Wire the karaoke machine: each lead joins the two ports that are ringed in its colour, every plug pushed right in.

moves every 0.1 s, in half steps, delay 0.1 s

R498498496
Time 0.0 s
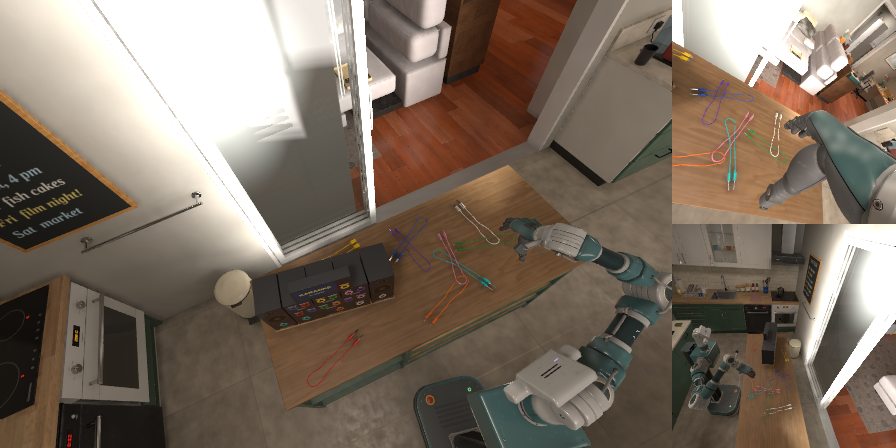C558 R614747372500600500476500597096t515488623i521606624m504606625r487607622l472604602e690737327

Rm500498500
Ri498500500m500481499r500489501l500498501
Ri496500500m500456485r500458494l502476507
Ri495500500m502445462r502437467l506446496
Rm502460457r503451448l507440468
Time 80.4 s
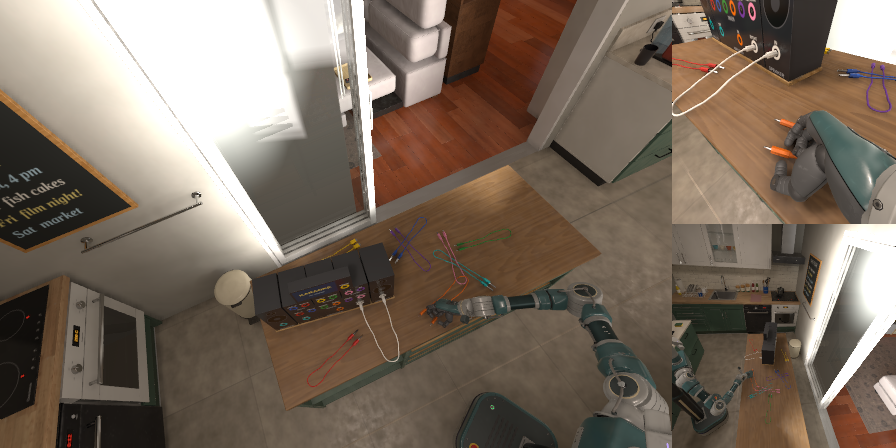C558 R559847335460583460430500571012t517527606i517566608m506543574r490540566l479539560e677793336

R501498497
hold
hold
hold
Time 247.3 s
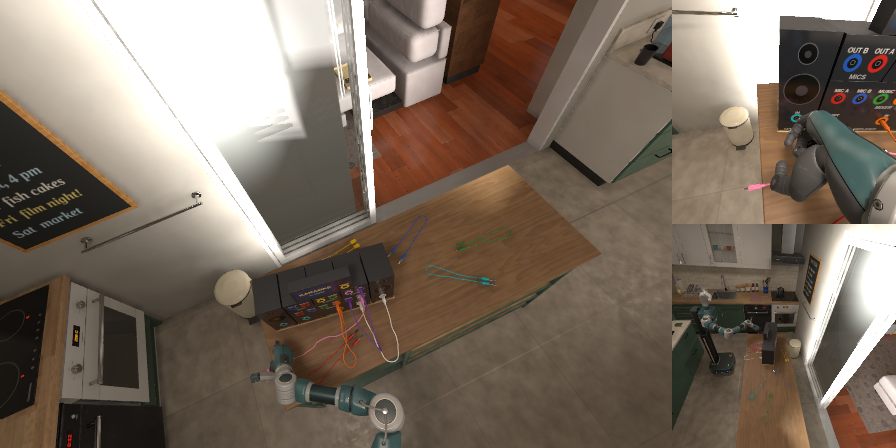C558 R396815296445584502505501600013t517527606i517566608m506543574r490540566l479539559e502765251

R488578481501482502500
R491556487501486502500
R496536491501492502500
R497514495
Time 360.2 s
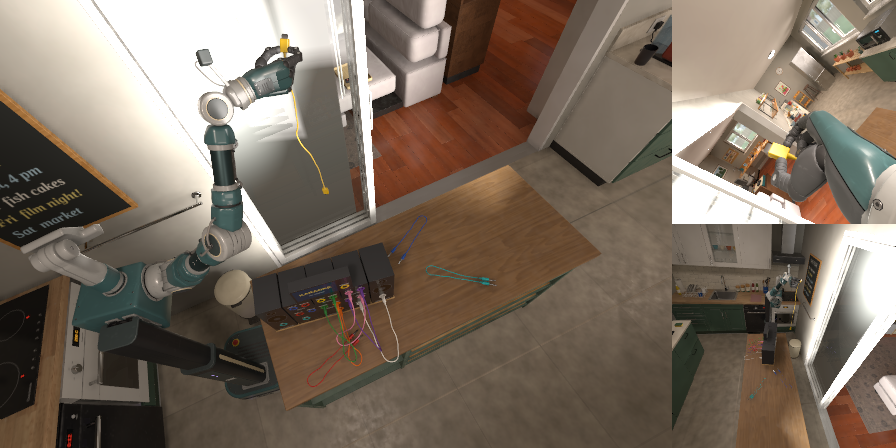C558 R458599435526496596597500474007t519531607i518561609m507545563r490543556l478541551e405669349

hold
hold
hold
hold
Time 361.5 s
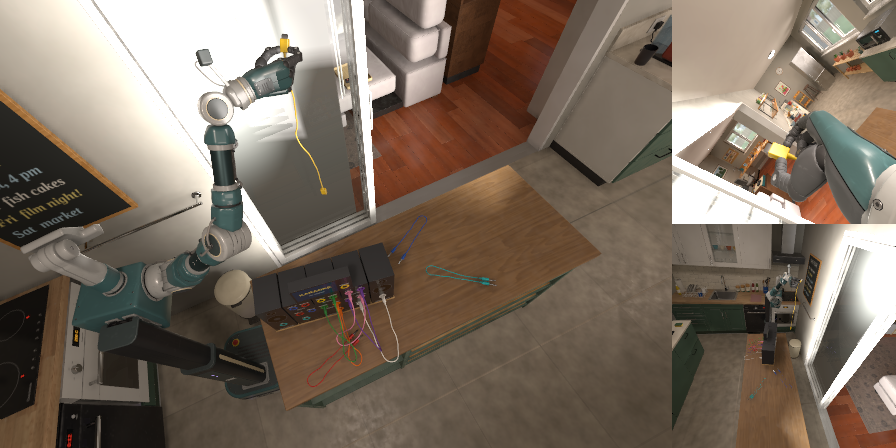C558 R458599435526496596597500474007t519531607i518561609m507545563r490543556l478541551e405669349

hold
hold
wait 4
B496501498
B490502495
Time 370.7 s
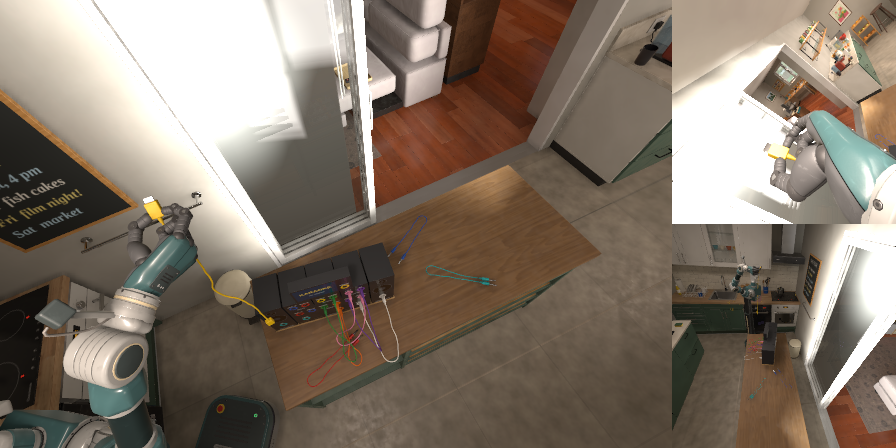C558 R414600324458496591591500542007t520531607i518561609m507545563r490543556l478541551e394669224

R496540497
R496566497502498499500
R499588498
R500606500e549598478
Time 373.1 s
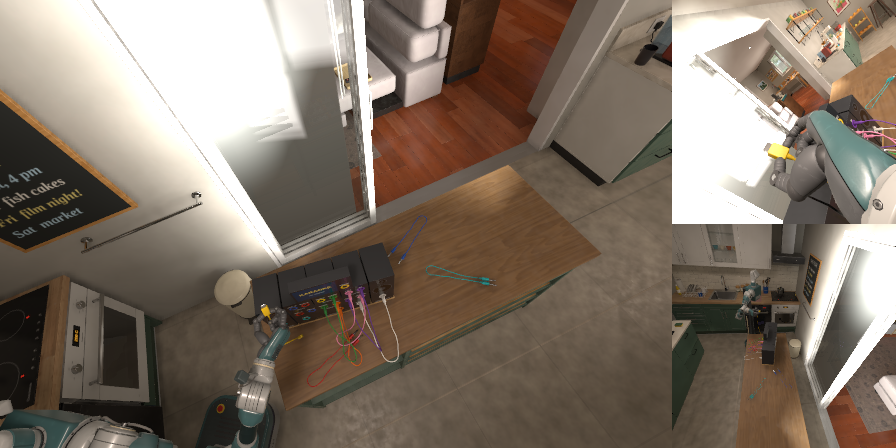C558 R420725315455508589589495545007t520531607i518561609m507545563r490543556l478541551e385784217

R537566427471502488500
R540568442469502487500
R545572460466504486500
R552578478464506487500
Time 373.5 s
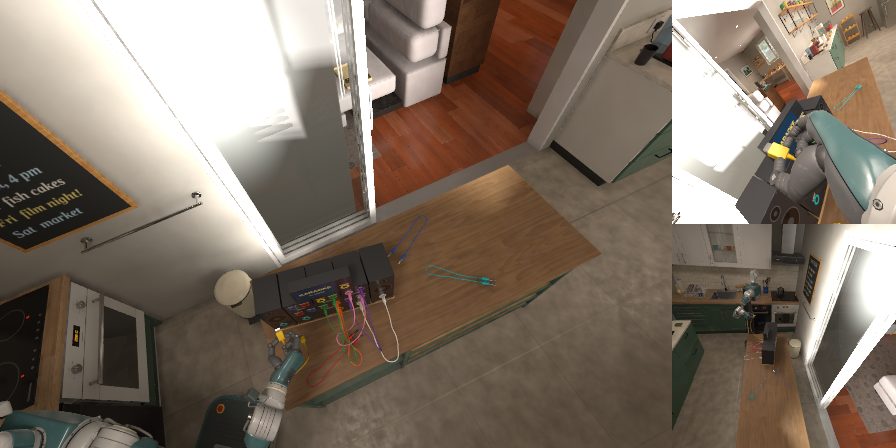C558 R428740301458531586589497545007t520531607i518561609m507545563r490543556l478541551e382783206

R556582492464508487500
R555584499463510485500e519478493
R554584504463510485500e520478499
R549580513464510487500
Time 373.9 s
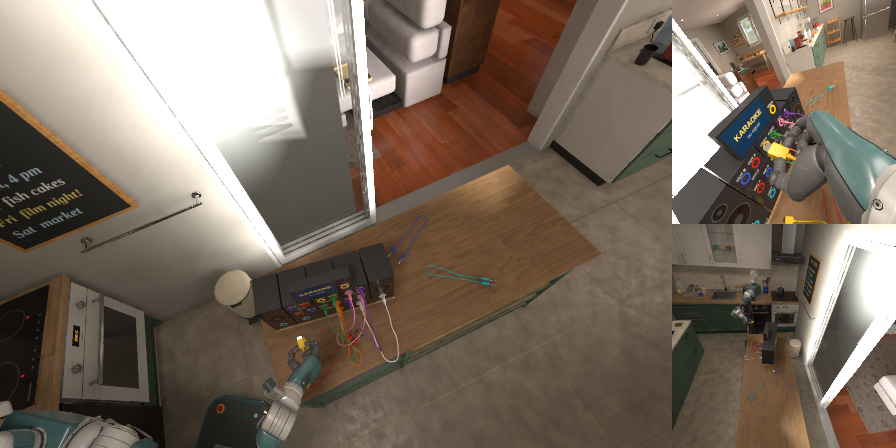C558 R441758299467555577592499540007t520531607i518561609m507545563r490543556l478541551e385778201

R541578529467508488500
R530576550472508489500
R519572569475508490500
R509568585478508491500e536480554
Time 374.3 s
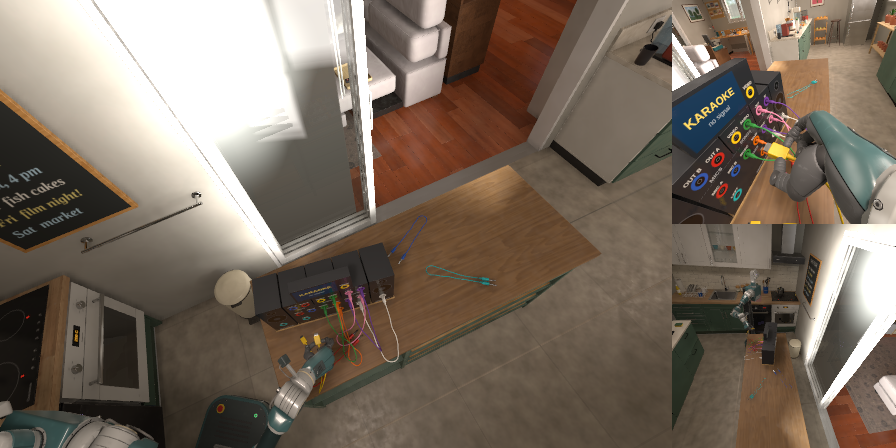C558 R449775306476573564594500535007t520531607i518561609m507545563r490543556l478541551e390773203

R503564590480506492500e534482563
R498556590485504492500t501516491e530484568
R496542581488504495500e523484567
R491526567494504496500
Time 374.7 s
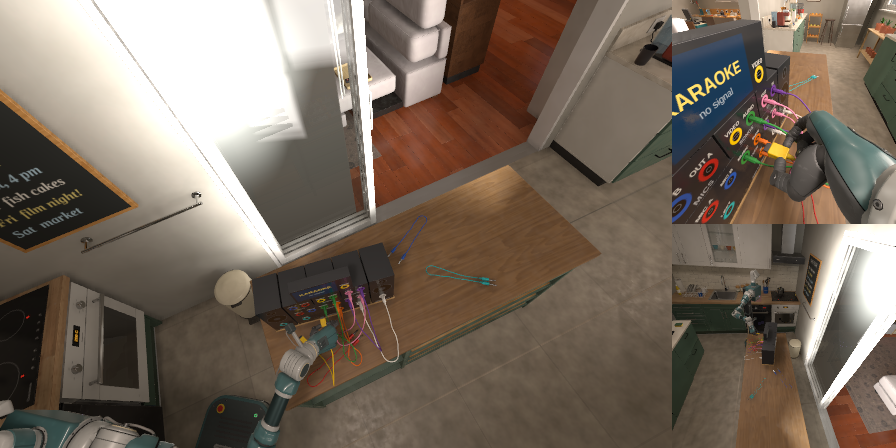C558 R451789324482582554595499532007t520531607i518561609m507545563r490543556l478541551e397769215

R489510550496502497500
R491502531
R494498514
R496498504
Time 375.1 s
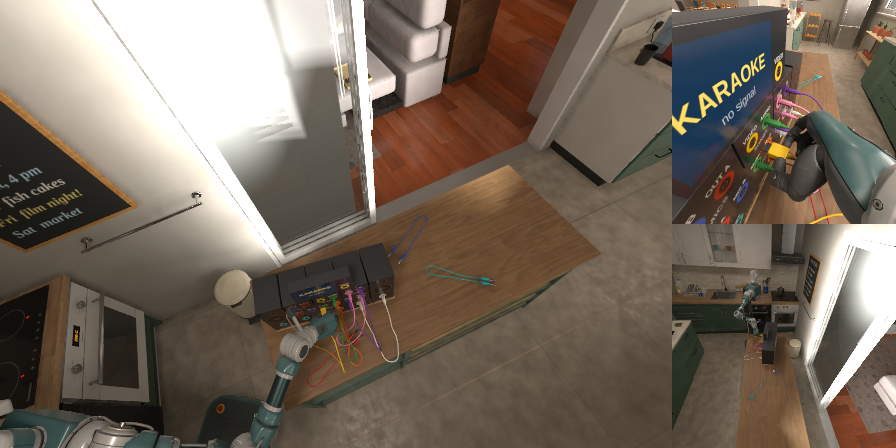C558 R450791333484584552595499531007t520531607i518561609m507545563r490543556l478541551e400767225

R496498500
hold
hold
hold
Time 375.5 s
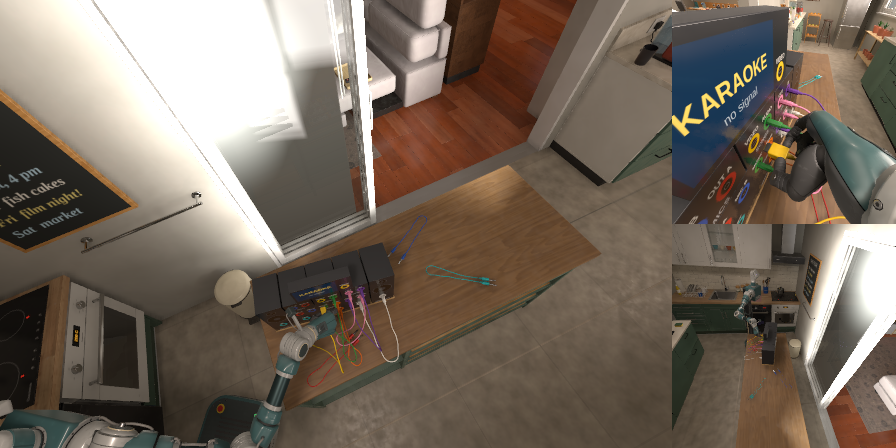C558 R450792334484584552595499531007t520531607i518561609m507545563r490543556l478541551e400767225

hold
R497496499
hold
hold
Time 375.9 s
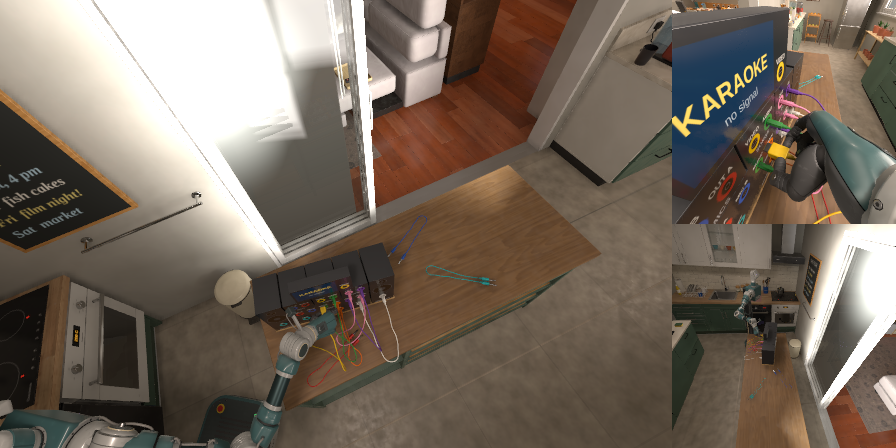C558 R450791334484584552595499531007t520531607i518561609m507545563r490543556l478541551e400767225

hold
hold
hold
hold
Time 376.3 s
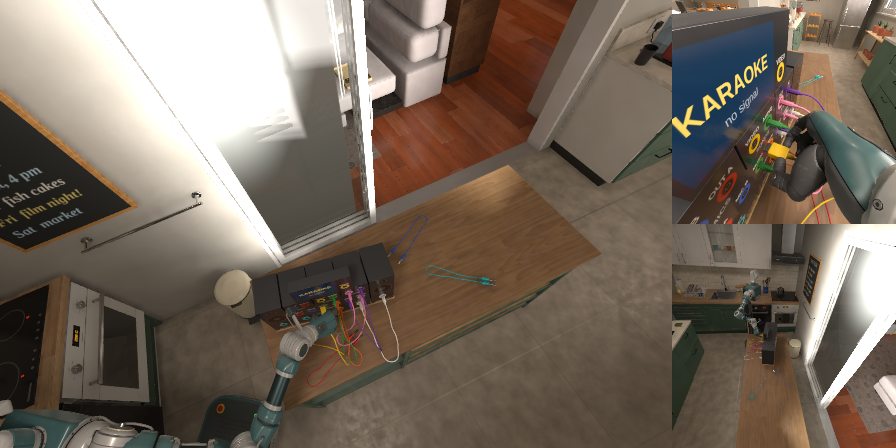C558 R450791334484584552595499531007t520531607i518561609m507545563r490543556l478541551e400767226

R497498499
R496498502t500516491
R494496505499500498500
R493496508500500496500
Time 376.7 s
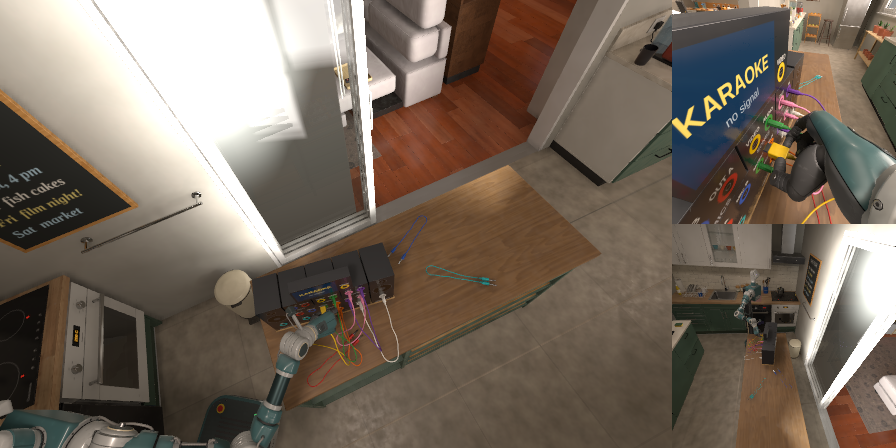C558 R450791334484584552595499531007t520531607i518561609m507545563r490543556l478541551e400767226

R493496508500498496500
R494498505498498496500
R494496505
R495496507499500498500
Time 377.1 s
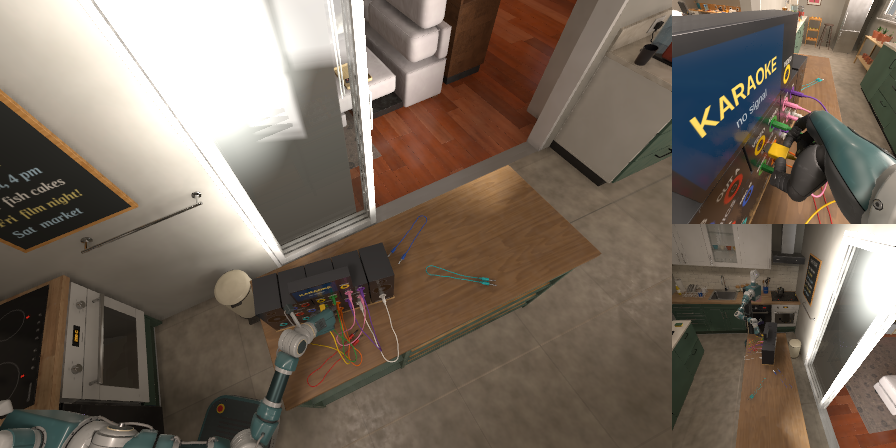C558 R449791336486585551595497532007t520531607i518561609m507545563r490543556l478541551e400767227

R494498510
R494498510
R495498507
R496498504
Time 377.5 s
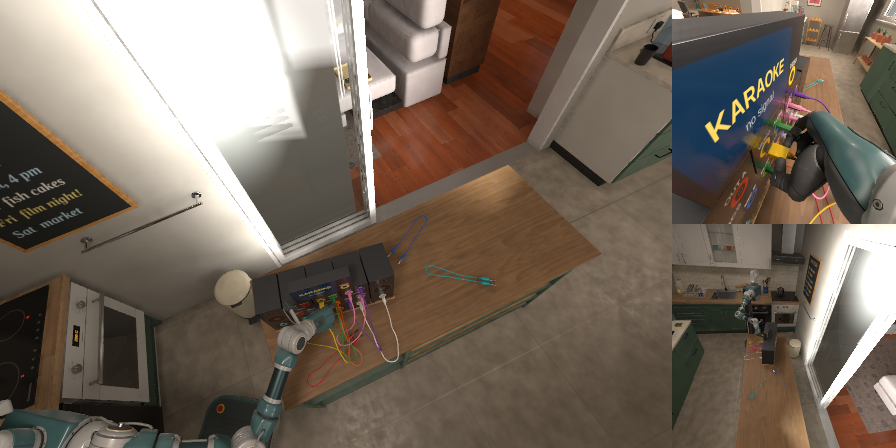C558 R448791338486585551595497532007t519531607i518561609m507545563r490543556l478541551e400767229

hold
hold
hold
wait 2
Rt501520489i504481488
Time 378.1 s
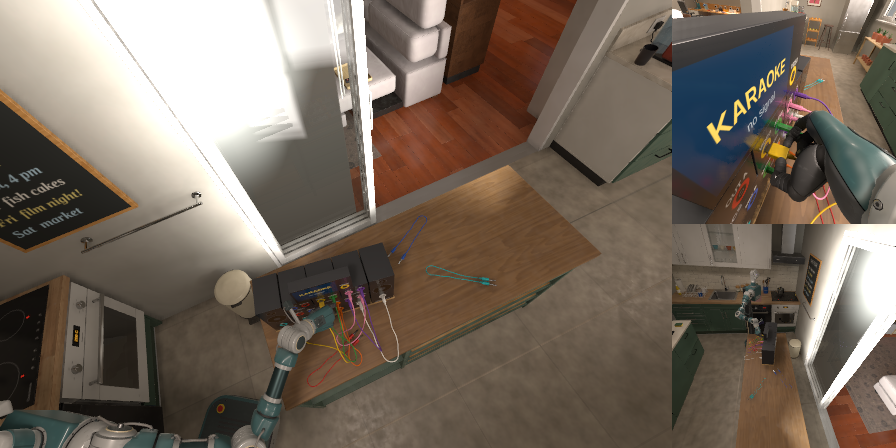C558 R448791339486585551595497532007t519531607i518561609m507545563r490543556l478541551e400767230

R496496500t501520488i504480487
R494496501t501521488
hold
R493496504
R492496506
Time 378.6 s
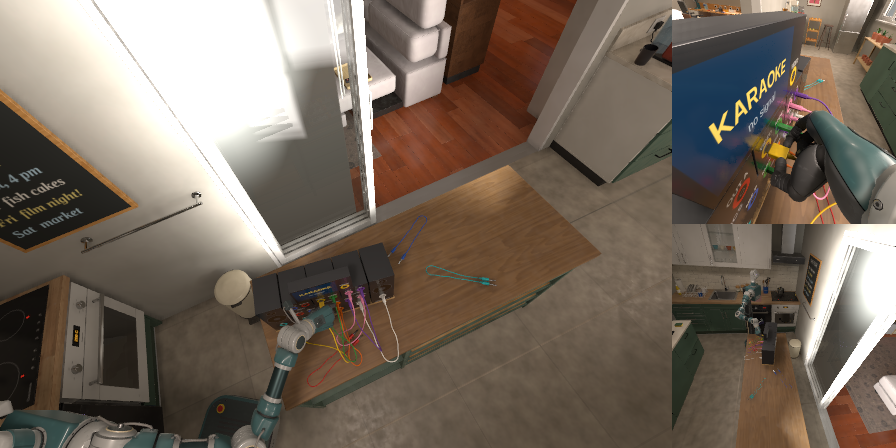C558 R448791339486585551595497532007t519531607i518561609m507545563r490543556l478541551e400767230

R491496509
R492498511
R492498511
R493500508
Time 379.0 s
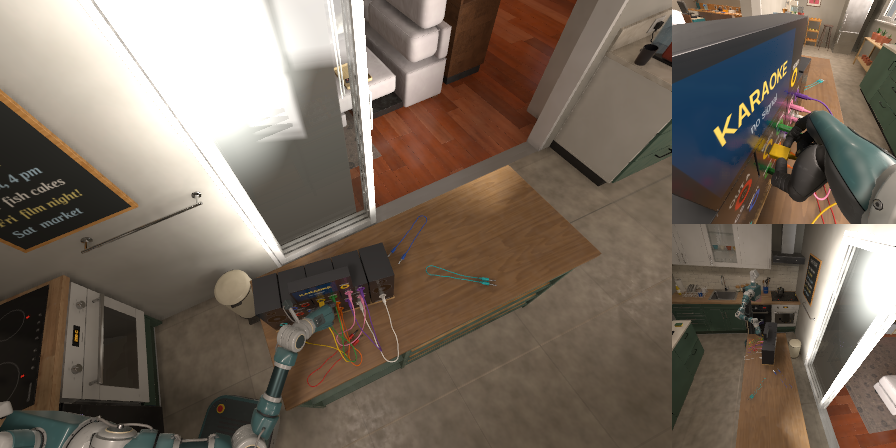C558 R448791339486585551595496532007t518531607i518561609m507545563r490543556l478541551e400767231

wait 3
Rt502520489
R493500504t501510495i502490495
R494500501t500499500i500499500
Ri500501500
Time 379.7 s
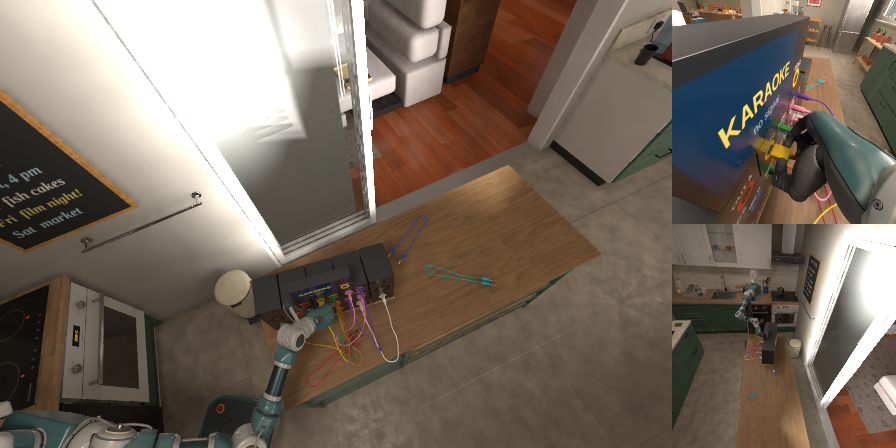C558 R448791340486585551595496532007t518531607i518561609m507545563r490543556l478541551e400767231

Rt500498500i500502500
Rt500497500i500502500
Rt500496500i500502500
R501502488500496500500i500505499m500499505r500499502l500498502
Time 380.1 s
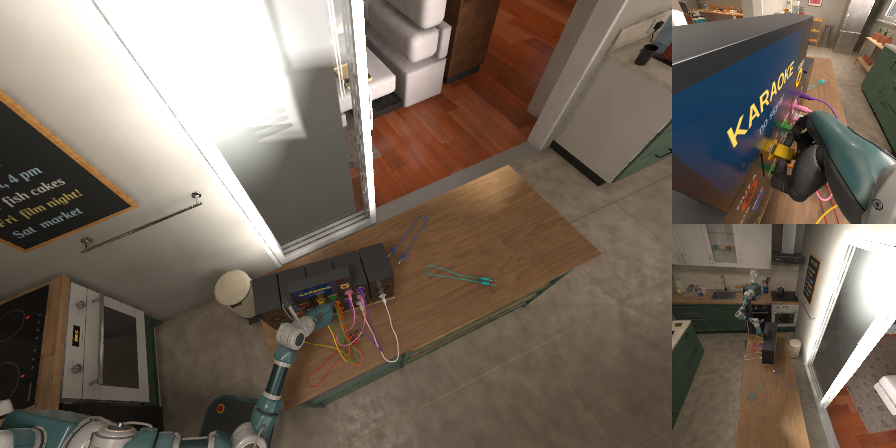C558 R447791341486585551595497532011t517529607i518564609m507545563r490543556l478541551e400767231

R504506482500492500500i500505498m500498507r500498506l500498505
R508510476499490498500i500502499m500498508r500499504l501498505
R507510479499490498500m500500506r500497504l500500503e500500487
R504508487500494500500i499500500m500501504r500498504l500500502e499504494
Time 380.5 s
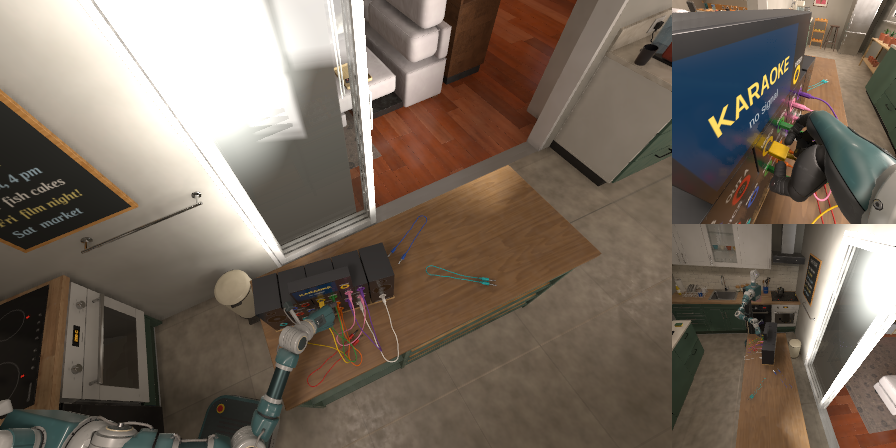C558 R448792338484585550593496536014t518526607i518568607m507543570r490541560l478539555e400766229

hold
Rt500501499l501500502
Rm500500501r500501502
Ri499502501l500500502
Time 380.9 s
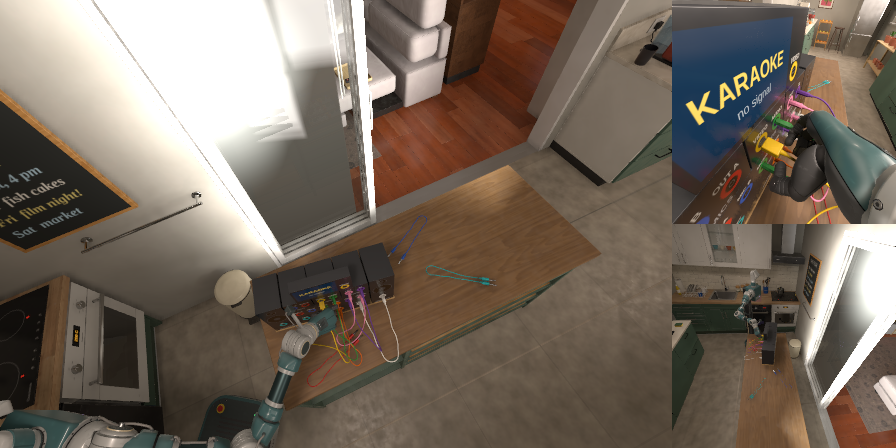C558 R449793337483585550592496539014t518526606i517566607m507544574r490540565l479539558e400767227

Rt500505500i500496501
R500502496l500500501
Ri501495500
Rt500502500i501495500
Rt500502500i501495500
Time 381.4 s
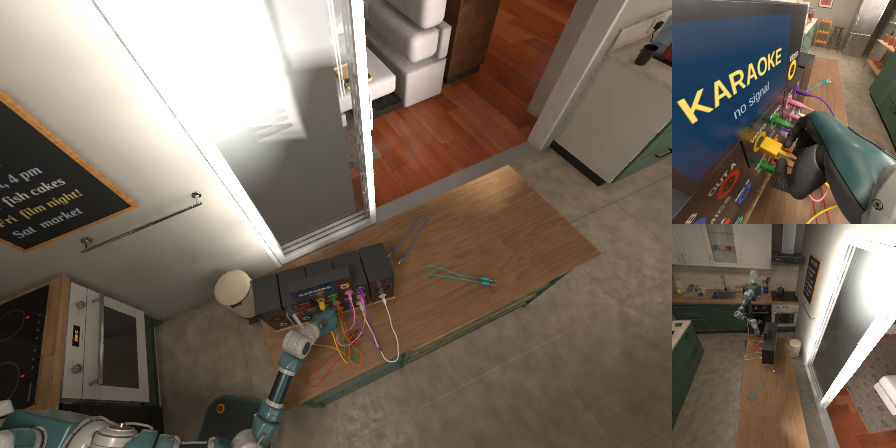C558 R450794336483585550592496538007t518531606i518562608m507544574r490540566l478539559e400767227

Rt500502500i500495500
Rt500503500i500495500
R497498499t500503500i500495500
Rt500503500i501495500
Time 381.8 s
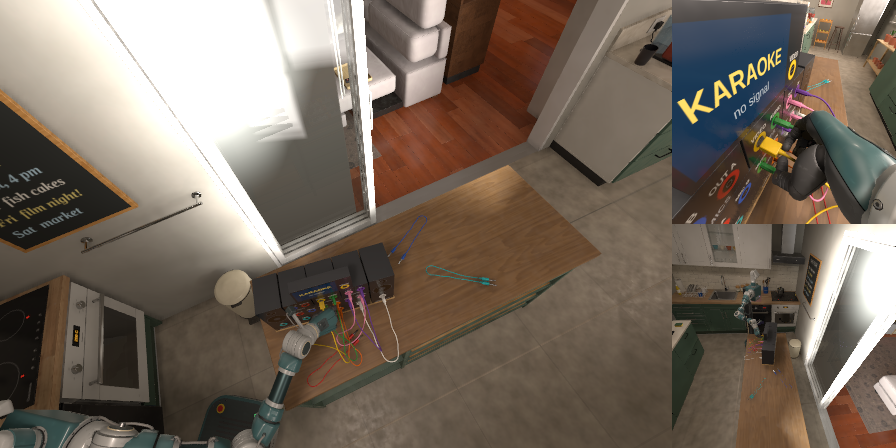C558 R449794336483585550592496538001t518534606i518556608m507544574r490540566l478539559e400767227

R496498500t500498500i501495499
R495496503t500499499i500499499
R492496506t500503499i500497498m500500499l500500499
R490494507t501507498i501495497m500500497r500500497l501500497
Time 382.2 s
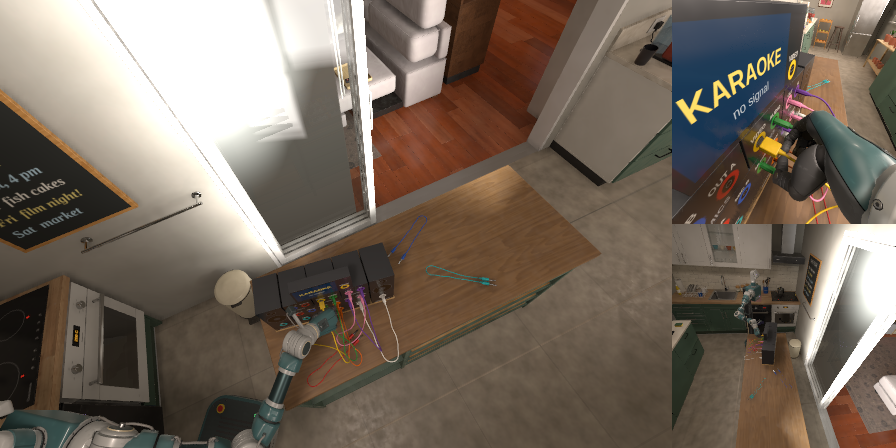C558 R450794336483585550592496538000t517533607i519553608m507544574r490540566l478539559e400767227

R489494510t501507497i501494497
R488494511m500500497r500500497l501501497
R488494511m500500497r500500497l501500498
Rm500500497r500500497l500500498
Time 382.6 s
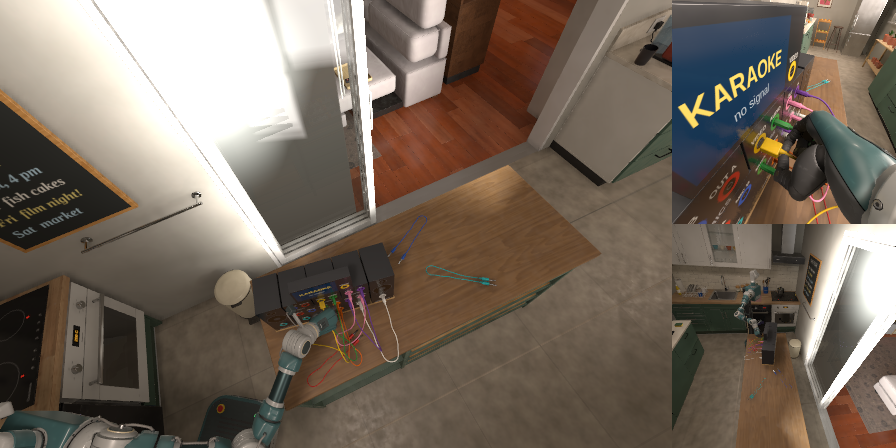C558 R450793337483585550593496538000t517536605i519553608m507544571r490540563l479539556e400767228

Rm500500497r500500497l500500498
Rm500500497r500500497l500500498
hold
R487498513m500500497r500501498l500501498
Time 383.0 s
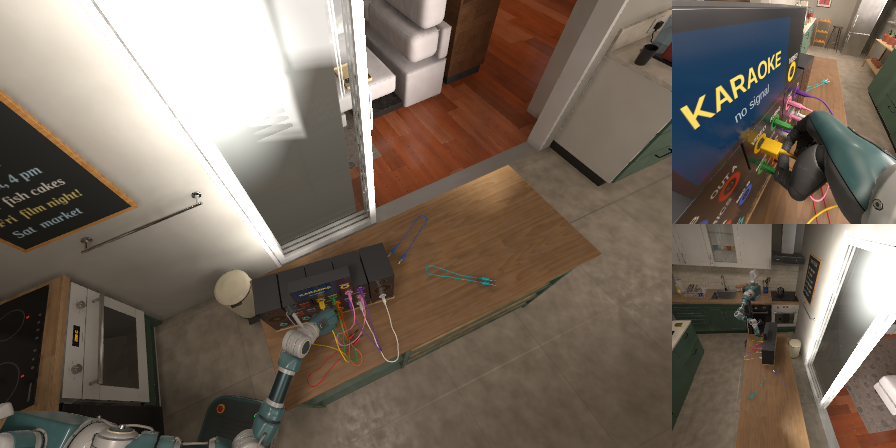C558 R449793337483585550593496538000t518537605i519553608m507544567r491540559l479540553e400767228

R483498515
R482500518
R480500519m500501498r499501499l500501499
R484500517
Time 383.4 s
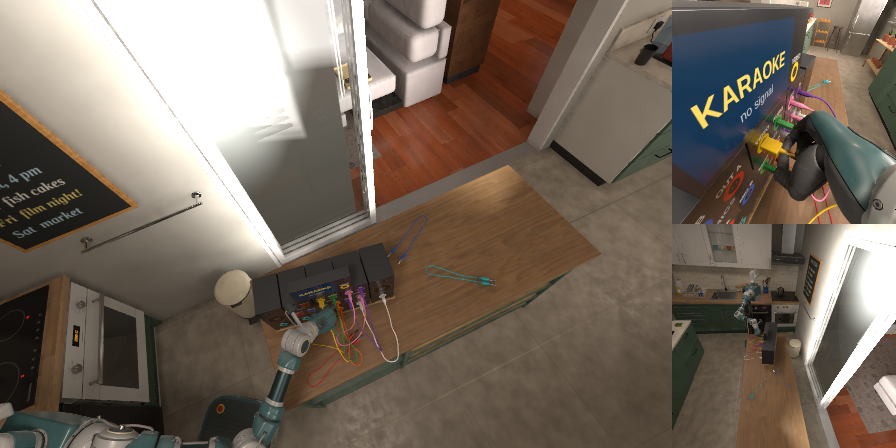C558 R449793337483585550593496538000t518537605i519553607m507544564r491541557l479541552e400767229

Rr499501499l500501499
Rr500501499
Rr500502499
hold
R487498513t500503499i501496498m500500501r500500501l500500501
R488500508t500497502i500505500m500499505r500498503l500500503
R490500507t499490502i498514501m499499509r500497506l501498506
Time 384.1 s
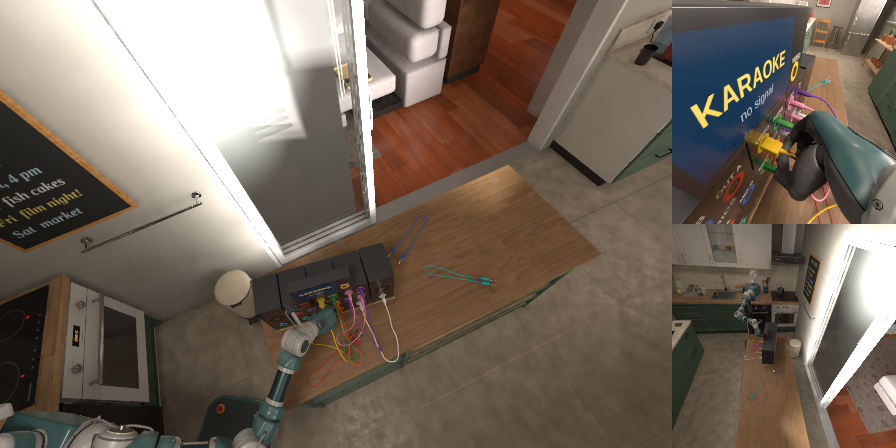C558 R449793337483585550593496537000t518537605i519553607m507545563r490543556l478542551e400767229

R492500506t499489500i498517501m499501508r500500506
R495494507t499490500i497517502m500500504r500499506l500499503
R497490508i498516502m500500502r500500505l500500502
R500484500i498511501m500500502r500499503l500500502
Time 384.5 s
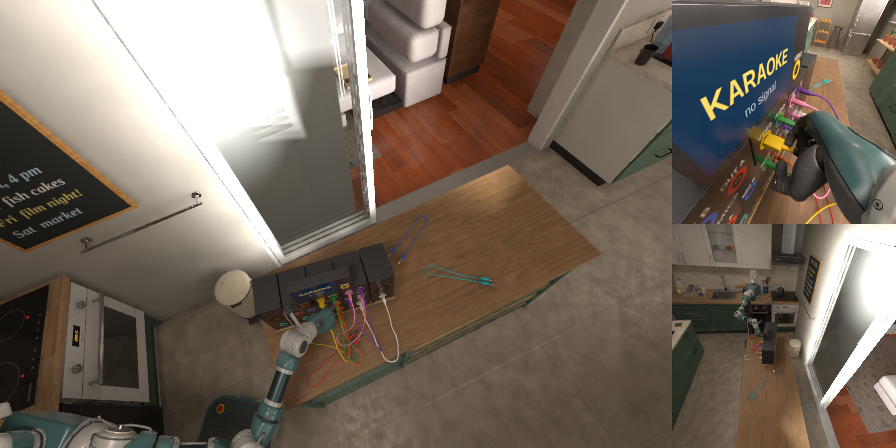C558 R447793337483585550592496538015t517526606i517567607m506545572r490541563l478540557e400767228

R503474479i499503501m500499502
R509464455i500500501
R511458441i500496500l500499501e503486458
R509462442i500496500
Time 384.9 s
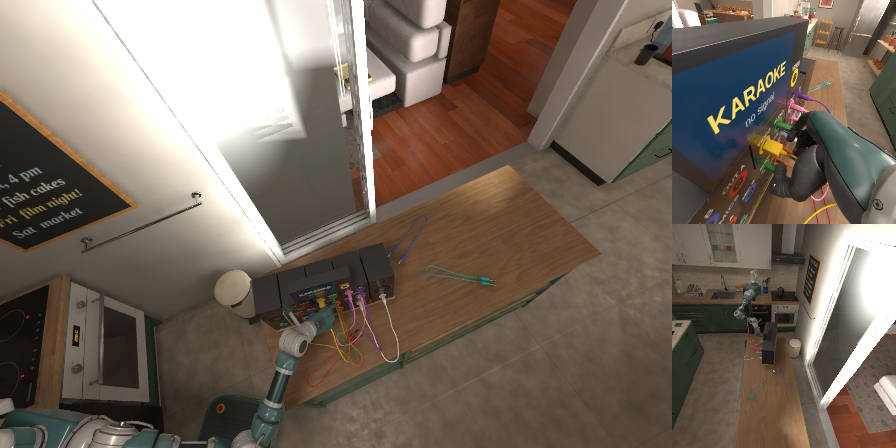C558 R448789335483585550592496539021t517523607i516575608m506544574r490540566l478540559e401764225

R505472457i500497500l501499501
R504484476
R501494488
hold
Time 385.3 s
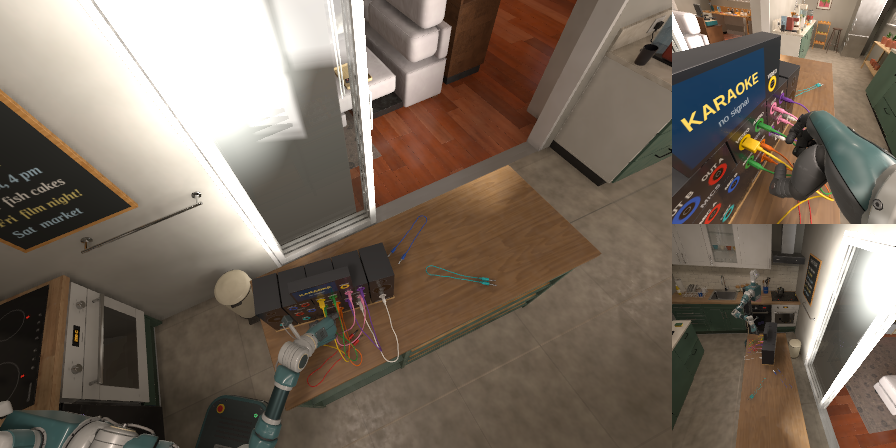C558 R450783326483585550592496539019t517523607i517571608m506543574r490540566l479539560e401763218

hold
hold
R496490491
R494480483
R493464468
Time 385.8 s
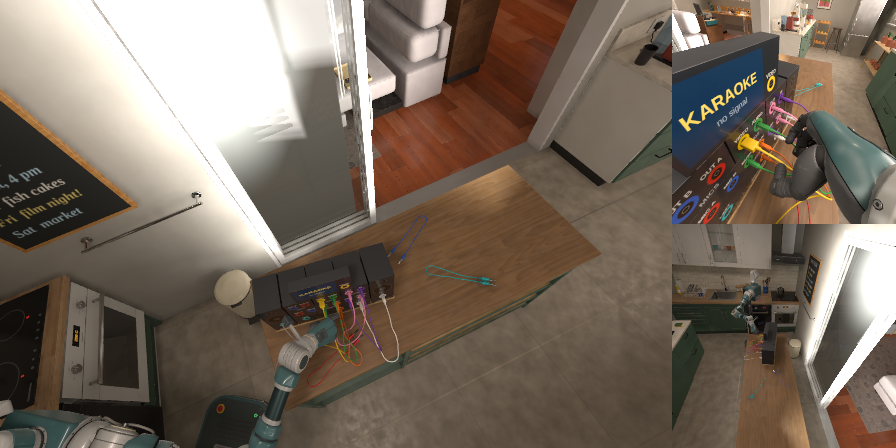C558 R451782325483585550592496539018t517523607i517571608m506543574r490540566l479539560e401763217

R492452457
R491446451
R490446454
R493458463
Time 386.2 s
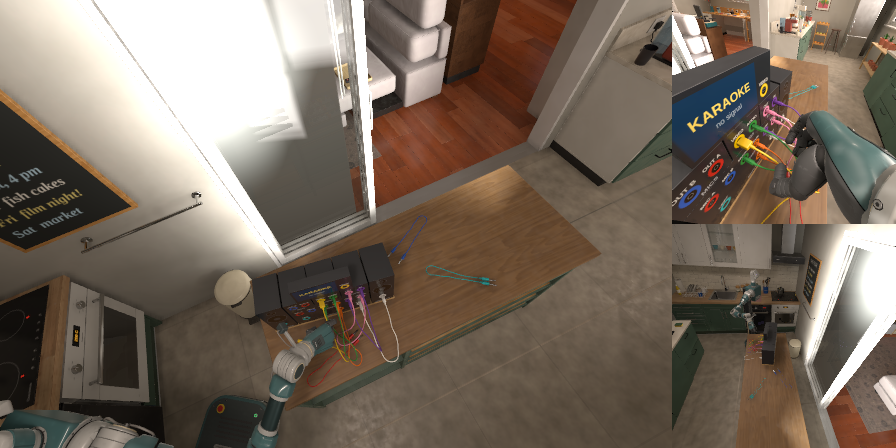C558 R449774317483585550592496538018t517523607i517571608m506543574r490540566l479539560e400762212

R495472476
R496488488
hold
hold
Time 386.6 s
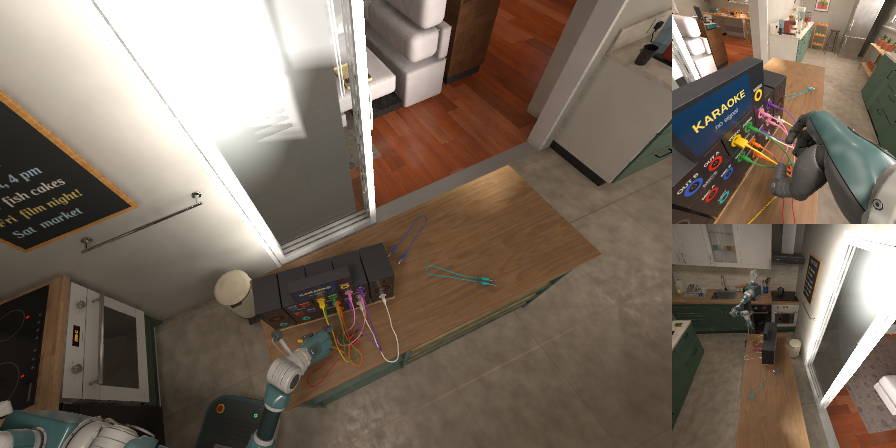C558 R449768312483585550592496538018t517523607i517571608m506543574r490540566l479539560e400762210

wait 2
B500499500
B499496501
B498491502
B497486503
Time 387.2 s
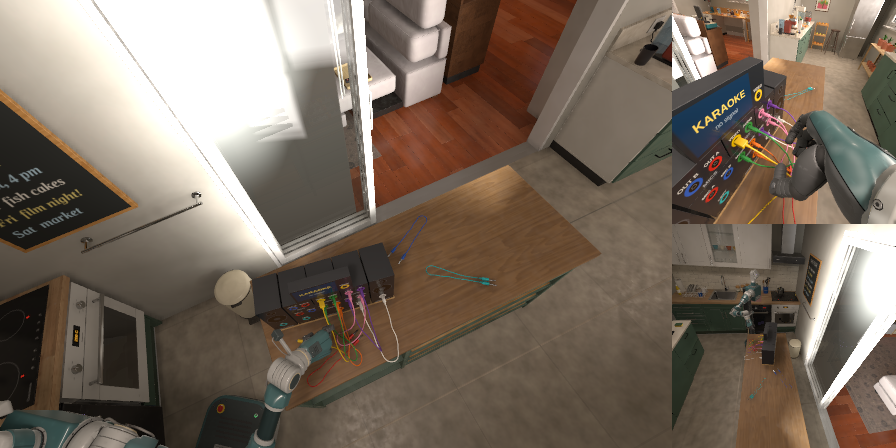C558 R449768312483585550592496539018t517523607i517571608m506543574r490540566l479539560e400762210

B496482504
B495478505
B494473507
B493469507
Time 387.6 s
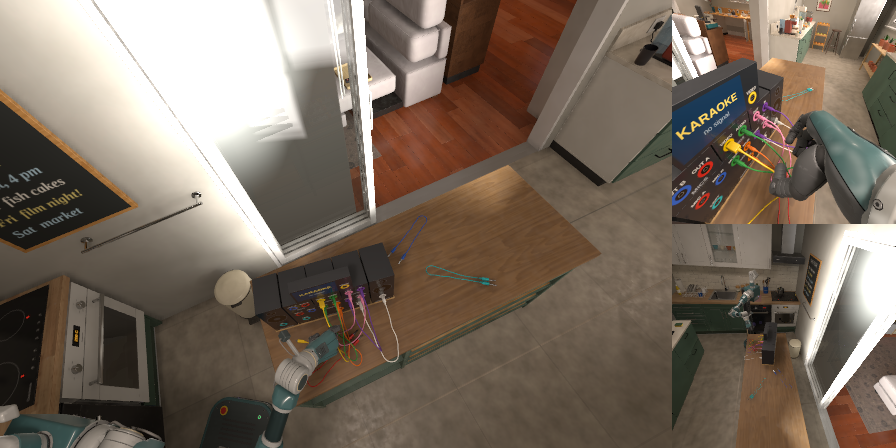C558 R455768311482585549592496540018t517523607i517571608m506543574r490540566l479539560e407762208

B492466508
B491463509
B491460510
B490457510
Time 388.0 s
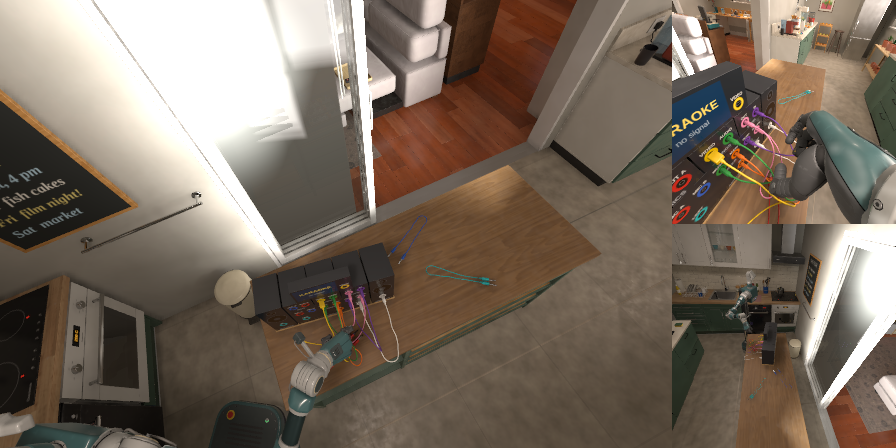C558 R466768310481585549591496542018t517523607i517571608m506543574r490540566l479539560e420762206

B490455510
B489453511
B489452512
B489451512
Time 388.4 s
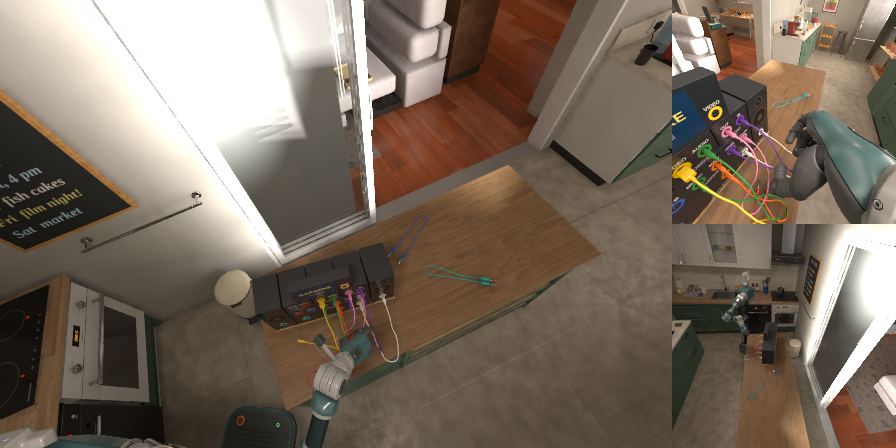C558 R481768309480585548590496544018t517523607i517571608m506543574r490540566l479539560e438762204

B489451512
B489451512
B489452512
B490453511
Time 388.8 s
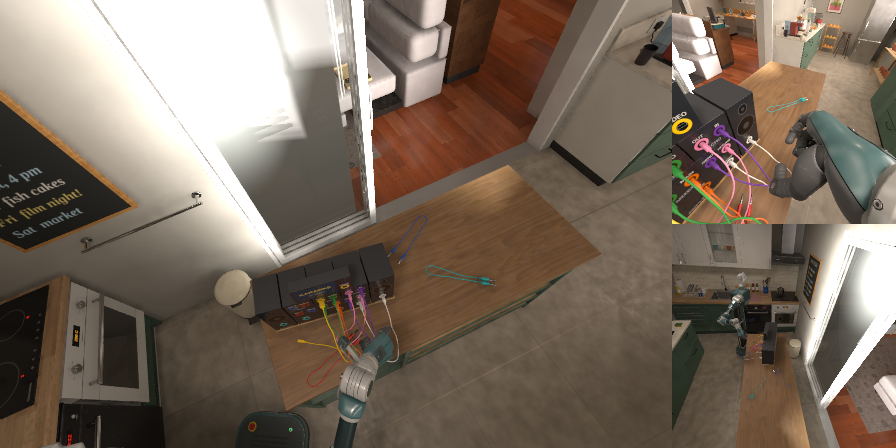C558 R497768308478585548588496547018t517523607i517571608m506543574r490540566l479539560e458762201

B490454511
B490455510
B490458510
B491461509
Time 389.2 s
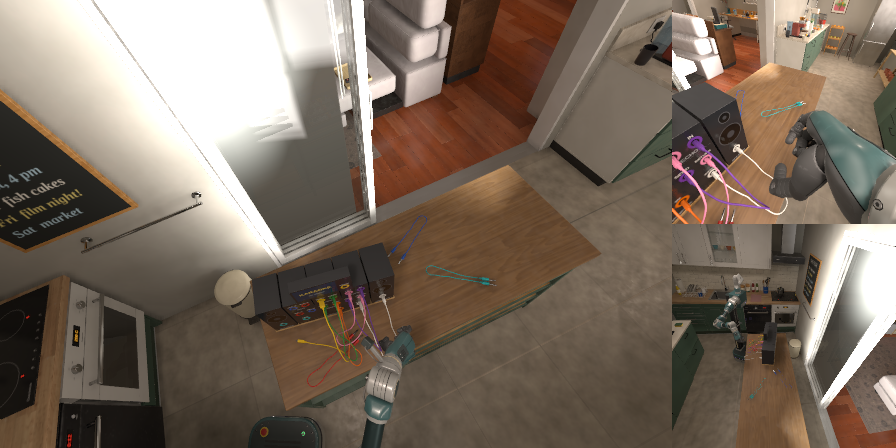C558 R512768308476585547586496550018t517523607i517571608m506543574r490540566l479539560e477762200

B492464509
B493467508
B493471507
B494475506
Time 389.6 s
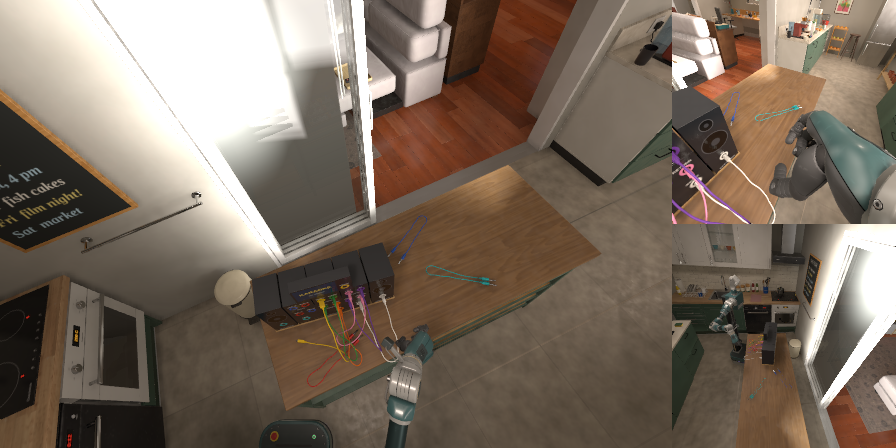C558 R525768308475585546585496552018t517523607i517571608m506543574r490540566l479539560e492762199

B495479505
B496483504
B497488503
B498493502
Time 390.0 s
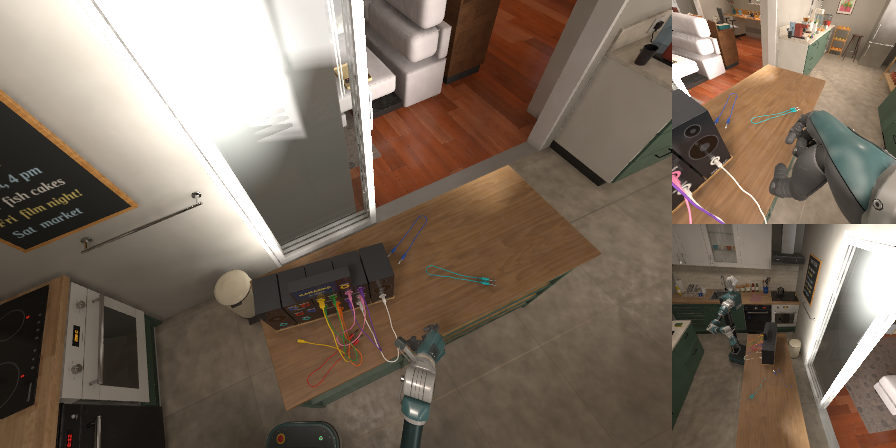C558 R532768308475585546584496554018t517523607i517571608m506543574r490540566l479539560e501762199

hold
hold
hold
hold
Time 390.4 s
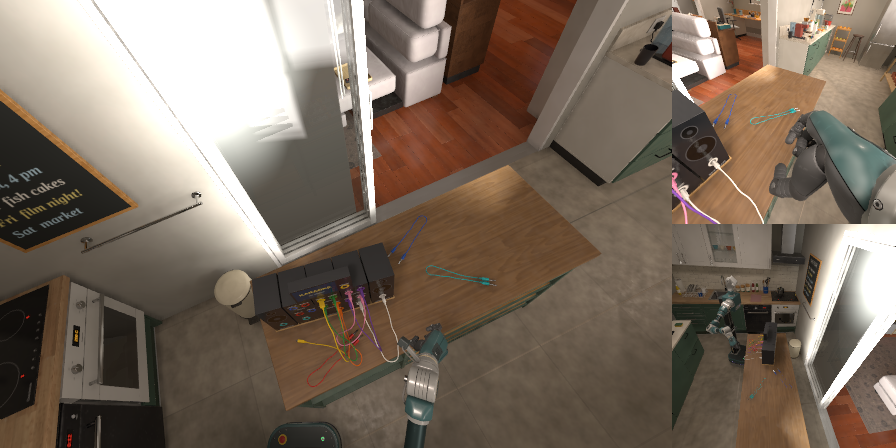C558 R533768308474585546584496554018t517523607i517571608m506543574r490540566l479539560e503762199

hold
R486500498500498500500
R469502500500494500500
R440506501500490500500
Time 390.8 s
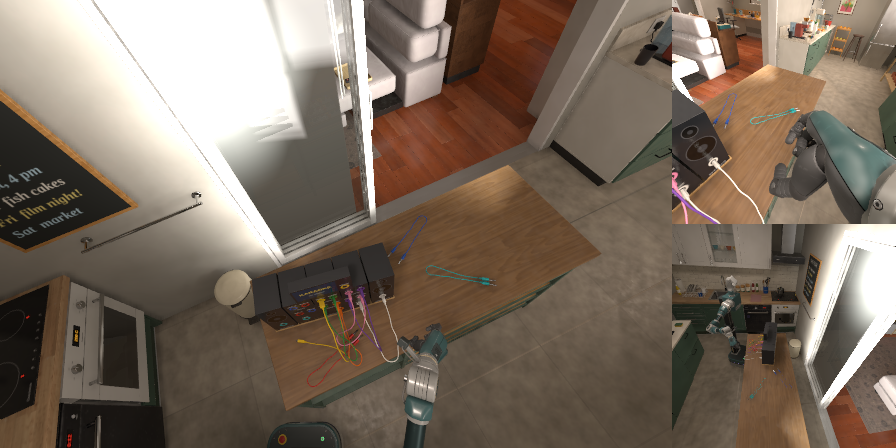C558 R533768308474585546584496554018t517523607i517571608m506543574r490540566l479539560e503762199

R419510503500486500500
R399512504501482502500
R391514506499480503500
R385514507499478503500
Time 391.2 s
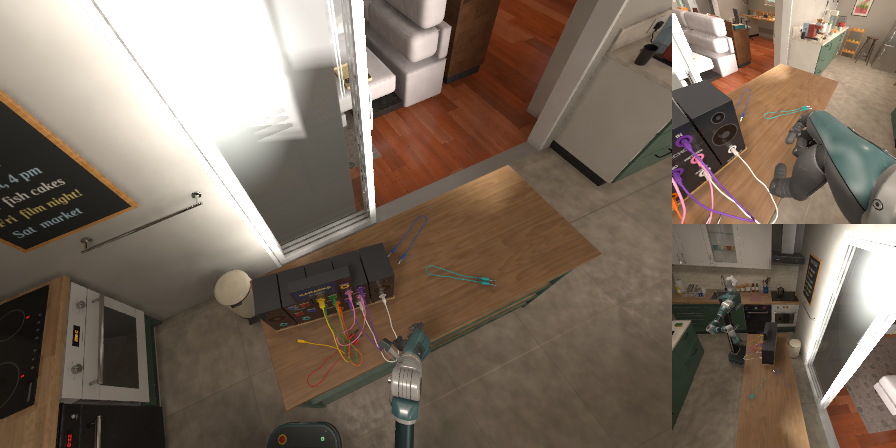C558 R517770309470585543579496562018t517523607i517571608m506543574r490540566l479539560e501765197

R385514507501478502500e492514502
R383514507501478502500e492514506
R383514507501478502500
R382514506499478503500
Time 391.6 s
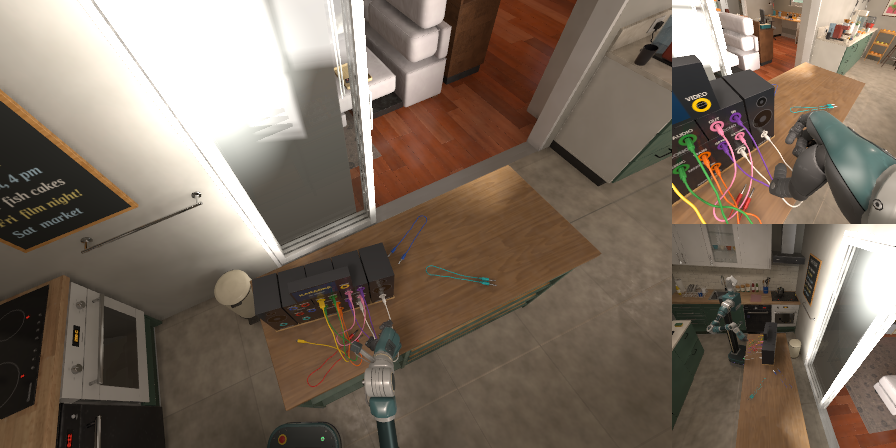C558 R494773310463585538568497573018t517523607i517571608m506543574r490540566l479539560e500767197

R384516505499478503500
R385516507501478502500
R385516507501478502500e500504531
R385518507501478502500e497508538
